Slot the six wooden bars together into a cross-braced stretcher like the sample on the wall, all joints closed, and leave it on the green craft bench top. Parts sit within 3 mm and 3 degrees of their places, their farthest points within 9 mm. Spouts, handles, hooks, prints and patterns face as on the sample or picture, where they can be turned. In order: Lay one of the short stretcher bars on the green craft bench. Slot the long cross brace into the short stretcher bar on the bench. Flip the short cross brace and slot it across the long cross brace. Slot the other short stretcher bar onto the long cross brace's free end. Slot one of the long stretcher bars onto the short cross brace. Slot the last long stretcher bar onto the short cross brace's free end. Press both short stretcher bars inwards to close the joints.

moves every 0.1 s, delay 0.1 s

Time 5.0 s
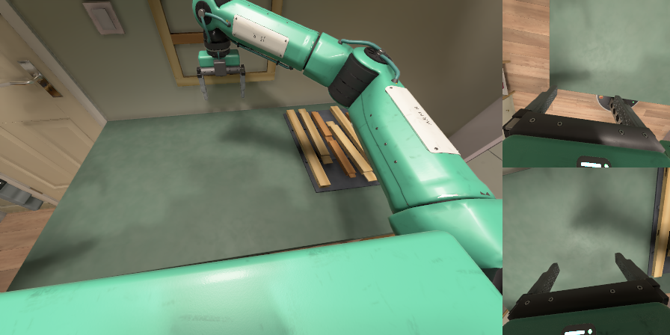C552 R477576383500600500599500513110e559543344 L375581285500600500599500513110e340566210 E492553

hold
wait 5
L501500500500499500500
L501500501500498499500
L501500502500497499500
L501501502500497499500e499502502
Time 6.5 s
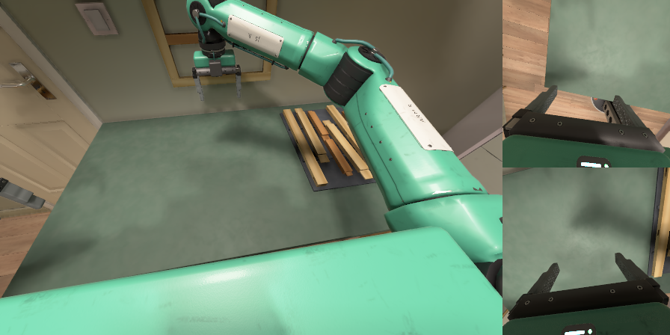C552 R476576383500600500599500514110e559543344 L375583287504600500597496524110e340568210 E491553

L502504507500493498500e499503506
L502505508500492498500e499503506
L502505509500491497500e499503506
L503505509500491497500e499504506
L503505509500491497500e500504509
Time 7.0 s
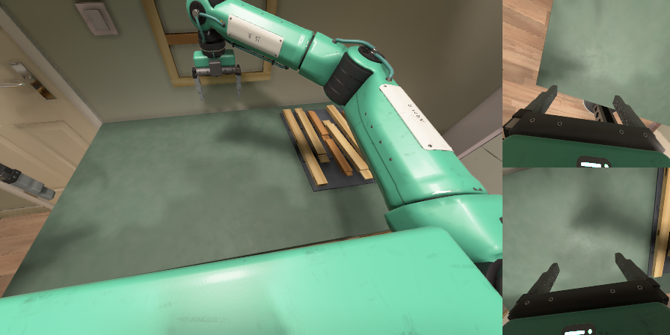C552 R476576383500600500599500514110e559543344 L375586292509600501592492539110e340571214 E491553

L503505510500490498500e500503510
L504505511499490498500e498502509
L504505512499490497500e499502512
L504505513499489497500e499502511
L504505513499489498500e499501511
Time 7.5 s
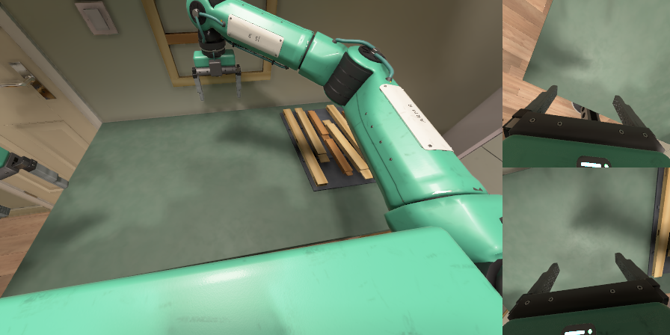C552 R476576383500600500599500514110e559543344 L377590299514599501583488555110e340573219 E491553

L504506513499489498500e499501511
L504505513499489498500e499500511
L504505513498489499500e499500513
L504504514498488499500e499499514
L504504514499488499500e500499515
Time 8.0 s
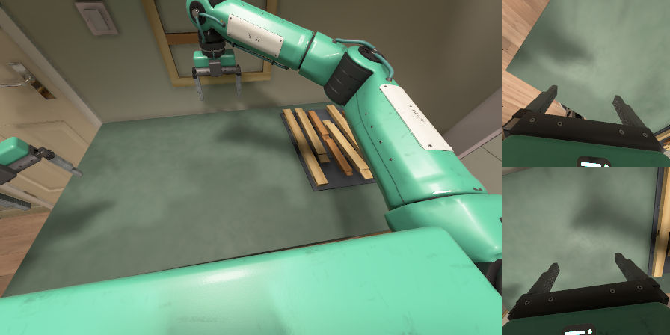C552 R476576383500600500599500514110e559543344 L379594307517599501569488571110e339573226 E491553

L504504513498488500500e499498513
L504504513498488500500e500499515
L503503514498489501500e499497514
L502504513498489501500e500497515
L502503513499488501500e500496513
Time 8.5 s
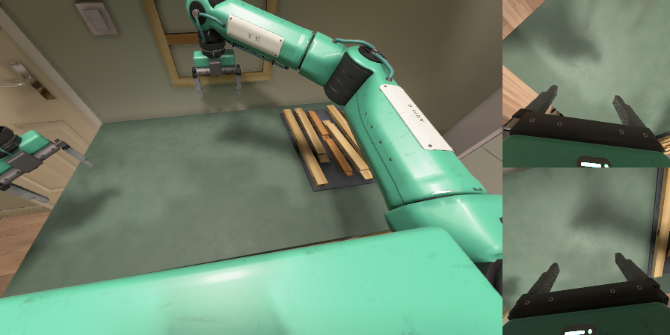C552 R476576383500600500599500514110e559543344 L381596315516599500552491585110e339571233 E491553

L502503512499488501500e500495512
L501502511498489502500e500494513
L500501511498489502500e500493513
L499501511499489502500e500493511
L498501510499489502500e500493510
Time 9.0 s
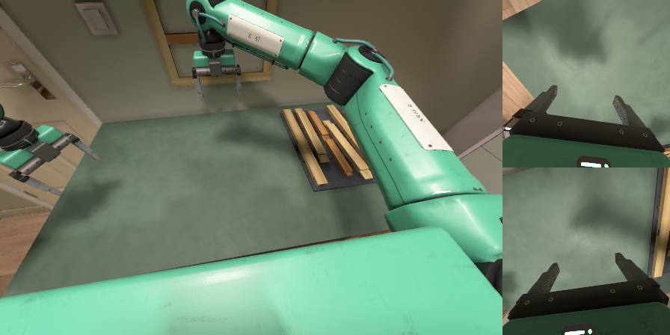C552 R476576383500600500599500514110e559543344 L381598321513599500534496594110e339568238 E491553

L498500509499489502500e500493509
L497499508499489503500e500491509
L496499507499490503500e500491508
L496499507499490503500e500492507
L496500506499491503500e500491507
